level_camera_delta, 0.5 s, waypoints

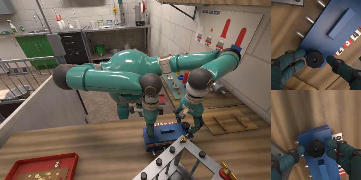R 41 451 318, 2 100 0, 9 -1 100, 42, tips 0 -31 146, 12 29 146, -12 29 147. L 198 452 340, 0 100 1, -65 -1 76, 41, tips 0 30 145, 12 -29 147, -12 -29 146. Base. Camera 552, -3 60 80, 100 5 0

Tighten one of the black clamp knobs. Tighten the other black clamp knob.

R502500501498365500501t500500500i500500500m500500500 L500500497500364499501t500500500i500499500m500500500 B500500500
